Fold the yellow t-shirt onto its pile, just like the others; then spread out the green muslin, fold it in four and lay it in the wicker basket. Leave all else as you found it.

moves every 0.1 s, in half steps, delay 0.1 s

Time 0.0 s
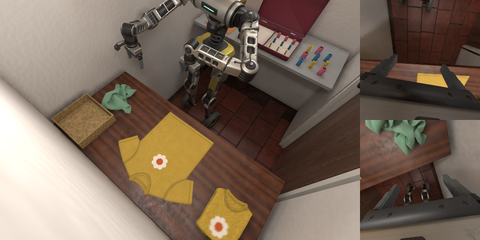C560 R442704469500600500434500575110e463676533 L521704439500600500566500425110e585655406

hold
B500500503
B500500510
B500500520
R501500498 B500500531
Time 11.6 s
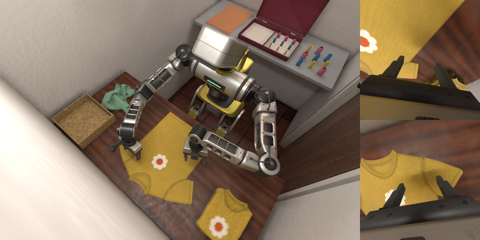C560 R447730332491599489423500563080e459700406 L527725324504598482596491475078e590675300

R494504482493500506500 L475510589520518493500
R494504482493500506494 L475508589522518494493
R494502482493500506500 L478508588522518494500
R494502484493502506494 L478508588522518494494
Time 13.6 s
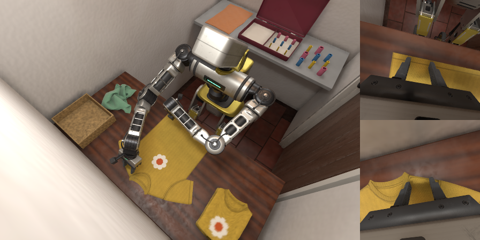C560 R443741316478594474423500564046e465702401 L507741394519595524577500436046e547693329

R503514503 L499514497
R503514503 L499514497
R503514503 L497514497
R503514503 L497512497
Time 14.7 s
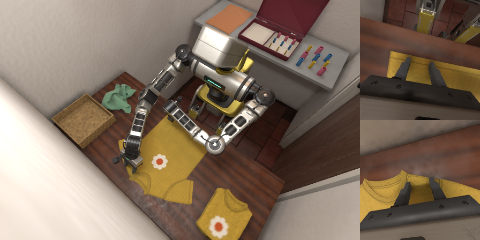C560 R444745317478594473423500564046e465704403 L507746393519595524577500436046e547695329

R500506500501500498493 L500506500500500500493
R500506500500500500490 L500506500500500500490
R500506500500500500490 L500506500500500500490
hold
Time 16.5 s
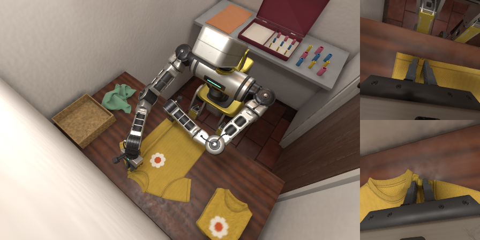C560 R444745317478594473423500564017e465705403 L507746393519595523577500436017e547695330

hold
hold
hold
R500506500500500500497 L501506498500500500496
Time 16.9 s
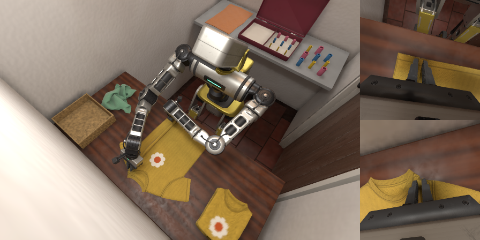C560 R444745317478594473423500564011e465704403 L507746393519595523577500436011e547695329

hold
hold
hold
R500506500503500499495 L500506500501500498495
hold
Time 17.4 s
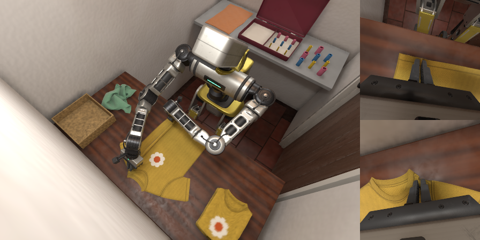C560 R444745317478594473423500564006e465704403 L507746393519595524577501436005e547695329

hold
R497506501500500500500
hold
hold
R500506500
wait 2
R499486502 L500484500
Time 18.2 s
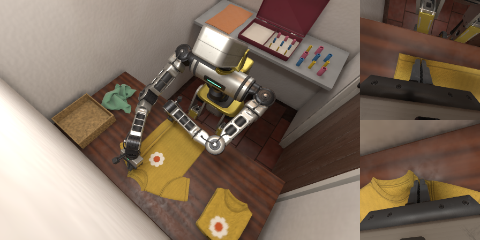C560 R444745317478594473423500564003e465704403 L507746393519595524577500436003e547695329

R499464502 L500462500
R498442499 L500442500502500501500
R501432498499500502500 L501432503504500502500
R498428499 L500428500504500502500
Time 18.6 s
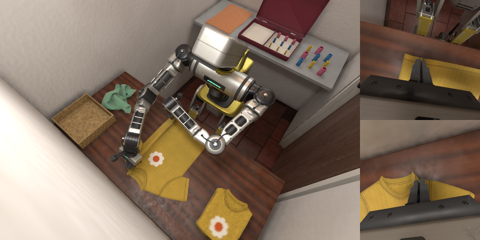C560 R444738318478594473423500564003e464702402 L507738393519595524577501436003e547691329

R498428499 L499428502504500502500
R500428500497500501500e486466492 L499430502506498501500
R500428500 L499430502506498501500
R497430501 L500430500506500502500
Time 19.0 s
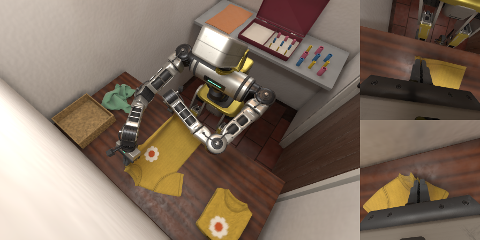C560 R444721318477593472423500564003e462696400 L507721394518594528577505437003e545685327

R500430500499500502500 L500430500506500502500e497460492
R500430500 L500430500e498448490
R500434500 L499434502504498500500e494456498
R500458500 L499458502504500500500e499476497
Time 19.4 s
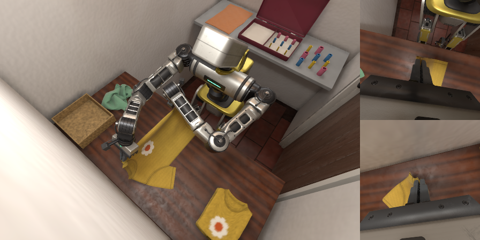C560 R443705318476593471423500564003e460688398 L507706393516594531578507437003e545676325

R500486500 Le501494498
L500500500
hold
hold
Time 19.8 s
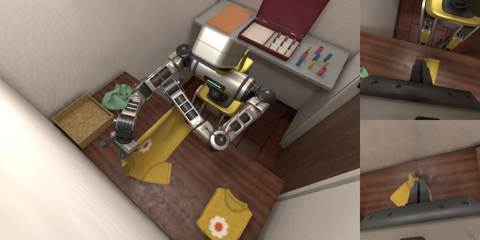C560 R443702318476593472423500564003e460685397 L507702394516593533578508437003e544673325

hold
hold
hold
hold
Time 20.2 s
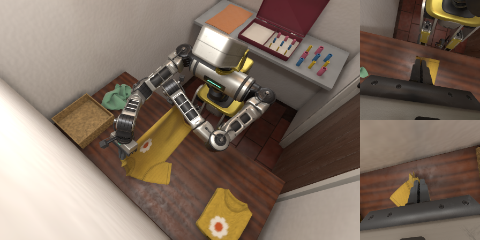C560 R443702318476593472423500564003e460685397 L507702394516593533577508437003e544673325

hold
hold
hold
R486478512499502502500 L497478501503502503500
R474456521499506502500 L492456503504502506500
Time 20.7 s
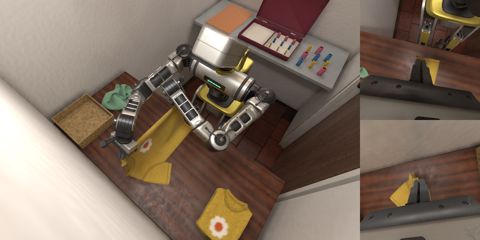C560 R443702318476593472423500564003e460685397 L507702394516593533577508437003e544673325

R469446526499506502500 L492448503506504507500e498462499
R469448526499506502500e493484506 L494448504507504505500e502454496
R470448524499506502500e485470509 L494448504507504505500e498460499
R472450525501506503500 L492448503506504507500
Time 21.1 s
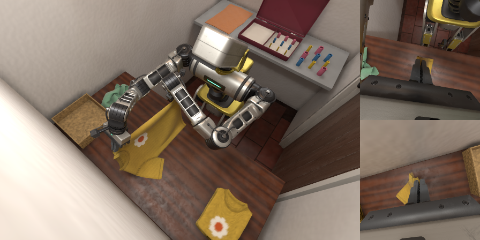C560 R437692323474592472426499567003e457681398 L505692394513592536575514436003e544666325

R469448526501508503500 L492448503506504507500
R472448525499506502500 L492450503507504505500e500464504
R469450528499506502500 L492452503504506506500e502454505
R464452533500508500500e486464518 L490454504503506508500e501460507
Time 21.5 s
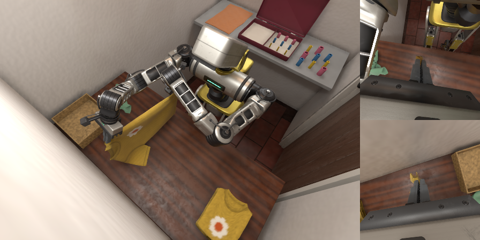C560 R430679329471592473429498570003e455673400 L503679395510591539572520434003e544659326

R464452533498510499500e480456526 L487454505505506509500
R464452533497508501500e480452533 L488454503506506507500e500486504
R464454533497508501500e481450533 L488454503505506509500e503468508
R466454533497508501500e488456528 L488454503505506509500e508458508
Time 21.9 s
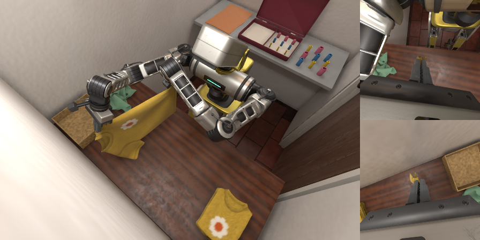C560 R423669336469591474434499575003e451664406 L501669396507590542568527432003e544652328

R466452533497508501500 L488454503505506509500e504462510
R468454530498508499500 L490458504504506506500
R480472517 L493474501503504503500
R493492506 L497492501501502503500
